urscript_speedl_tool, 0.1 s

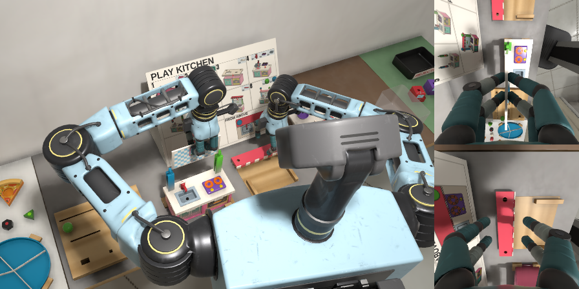R 234 1035 797, 0 100 0, 44 0 -90, 51, tips 19 -34 131, 19 34 131, -19 34 131, -19 -34 131. L 20 879 652, -3 100 2, 44 3 -90, 0, tips 19 7 130, 19 -7 131, -19 -7 131, -19 7 130. Base. Camera 1109, 6 80 60, 100 -7 0

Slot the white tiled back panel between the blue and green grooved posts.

speedl(in_tool([-0.004, 0.000, -0.001, 0.00, 0.00, 0.00]), a=5) # right
rq_move(136) # right
set_thumb([0.000, 0.000, 0.000]) # right
set_index([0.000, 0.000, 0.000]) # right
set_middle([0.000, 0.000, 0.000]) # right
set_ring([0.000, 0.000, 0.000]) # right
speedl(in_tool([-0.001, 0.003, 0.020, 0.00, 0.00, 0.00]), a=5) # left
rq_move(254) # left
set_thumb([0.000, 0.000, 0.000]) # left
set_index([0.000, 0.000, 0.000]) # left
set_middle([0.000, 0.000, 0.000]) # left
set_ring([0.000, 0.000, 0.000]) # left
set_base([0.000, 0.000, 0.00])
